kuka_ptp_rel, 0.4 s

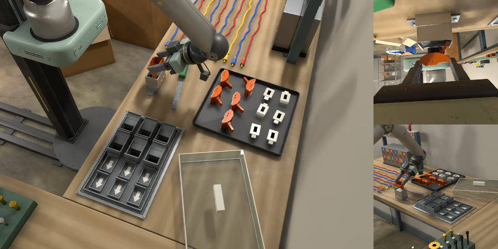R joints 15 54 19 88 -11 98 9, 436 -22 106, -84 1 -54, -1 -100 0, 61. Torso joints 575. Base. Camera 774 -690 814, -19 54 -82, 94 35 2

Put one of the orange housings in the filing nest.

PTP_REL {A1 -0.16, A2 1.66, A3 -0.46, A4 0.24, A5 -0.39, A6 -1.91, A7 -0.02}
GRIP(56.9)
